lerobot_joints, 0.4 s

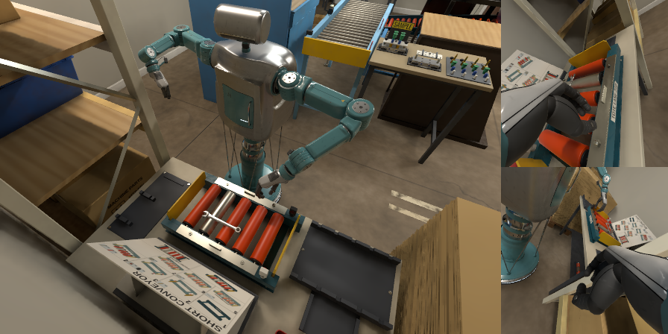R joints 102 109 -96 125 120 -70 -61, 288 -380 196, 0 0 -100, 31 95 0, 9, tips 17 30 106, 18 64 107, 7 44 75. L joints 75 94 -83 115 101 -39 -25, 412 392 135, 2 -3 -100, -80 60 -3, 21, tips 15 -29 125, 21 -65 126, 4 -64 125. Torso joints 306. Base. Camera 889 685 941, -51 -40 -76, -63 78 1
{"right_j1.pos": 102.4, "right_j2.pos": 109.3, "right_j3.pos": -95.7, "right_j4.pos": 125.4, "right_j5.pos": 120.0, "right_j6.pos": -70.2, "right_j7.pos": -61.2, "right_grip.pos": 9, "right_thumb_x.pos": 17.4, "right_thumb_y.pos": 30.2, "right_thumb_z.pos": 106.1, "right_index_x.pos": 17.8, "right_index_y.pos": 64.0, "right_index_z.pos": 107.5, "right_middle_x.pos": 6.7, "right_middle_y.pos": 43.8, "right_middle_z.pos": 74.6, "left_j1.pos": 75.1, "left_j2.pos": 94.1, "left_j3.pos": -83.4, "left_j4.pos": 114.7, "left_j5.pos": 101.2, "left_j6.pos": -38.7, "left_j7.pos": -24.8, "left_grip.pos": 22, "left_thumb_x.pos": 14.8, "left_thumb_y.pos": -28.8, "left_thumb_z.pos": 124.6, "left_index_x.pos": 20.8, "left_index_y.pos": -64.9, "left_index_z.pos": 125.6, "left_middle_x.pos": 3.6, "left_middle_y.pos": -64.3, "left_middle_z.pos": 125.3, "t1.pos": 306.3, "forward.pos": 0.0, "left.pos": 0.0, "turn_left.pos": 0.0}

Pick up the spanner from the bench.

{"right_j1.pos": 102.4, "right_j2.pos": 109.3, "right_j3.pos": -95.7, "right_j4.pos": 125.4, "right_j5.pos": 120.1, "right_j6.pos": -70.2, "right_j7.pos": -61.3, "right_grip.pos": 9, "right_thumb_x.pos": 17.9, "right_thumb_y.pos": 30.2, "right_thumb_z.pos": 106.2, "right_index_x.pos": 17.8, "right_index_y.pos": 64.0, "right_index_z.pos": 107.4, "right_middle_x.pos": 6.7, "right_middle_y.pos": 43.9, "right_middle_z.pos": 74.7, "left_j1.pos": 80.8, "left_j2.pos": 76.6, "left_j3.pos": -86.5, "left_j4.pos": 110.4, "left_j5.pos": 63.1, "left_j6.pos": -44.0, "left_j7.pos": 30.2, "left_grip.pos": 22, "left_thumb_x.pos": 15.0, "left_thumb_y.pos": -29.2, "left_thumb_z.pos": 124.7, "left_index_x.pos": 20.8, "left_index_y.pos": -64.9, "left_index_z.pos": 125.6, "left_middle_x.pos": 3.6, "left_middle_y.pos": -64.1, "left_middle_z.pos": 125.3, "t1.pos": 306.1, "forward.pos": 0.0, "left.pos": -0.1, "turn_left.pos": 0.0}
